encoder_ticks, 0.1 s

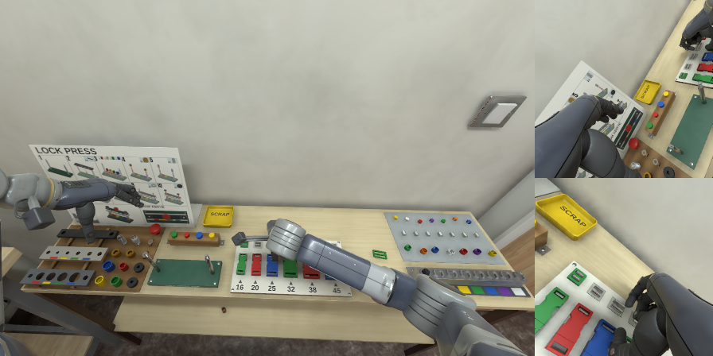R joints 21 43 -85 94 14 -81 65, 462 2 848, -8 0 -100, 100 7 -7, 19, tips 17 23 107, 17 70 108, 6 44 74, -10 39 64, -22 40 58. L joints 79 50 -45 107 71 -102 -25, 408 366 1044, 0 0 -100, -87 50 0, 96, tips 15 12 123, 21 -106 124, 4 -106 125, -13 -107 122, -28 -104 102. Torso joints 616. Base. Camera 115 5 1481, 71 3 -70, 5 -100 0
2287,2536,1086,3114,2205,1124,2782,19,17,23,107,17,70,108,6,44,74,-10,39,64,-22,40,58,2943,2615,1535,3263,2856,884,1759,96,15,12,123,21,-106,124,4,-106,125,-13,-107,122,-28,-104,102,616,0,0,2048

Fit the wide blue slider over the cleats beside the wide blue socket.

2467,2516,988,3208,2195,1150,2724,18,17,23,107,17,70,108,6,44,74,-10,40,66,-21,40,59,2943,2615,1535,3262,2856,884,1759,96,15,12,123,21,-106,124,4,-106,125,-13,-107,122,-28,-104,102,616,0,0,2048
